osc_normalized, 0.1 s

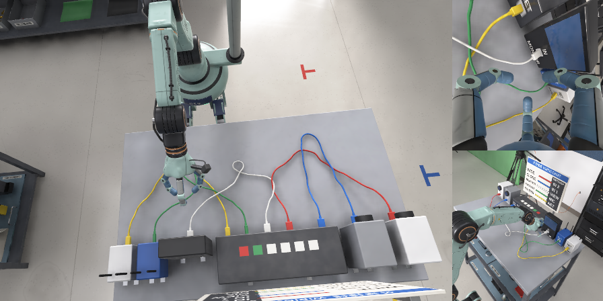R 633 -2 123, 64 -3 -77, 42 -83 37, 53, tips 0 -34 136, 30 17 137, -30 17 137. Base. Camera 846 165 948, -39 -3 -92, 8 99 -7

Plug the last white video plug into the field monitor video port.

[-0.059, 0.000, 0.052, 0.025, -0.002, 0.000, 0.02, 0.000, -0.011, 0.008, 0.000, 0.000, 0.000, 0.000, 0.000, 0.000, 0.000, 0.000, 0.000]
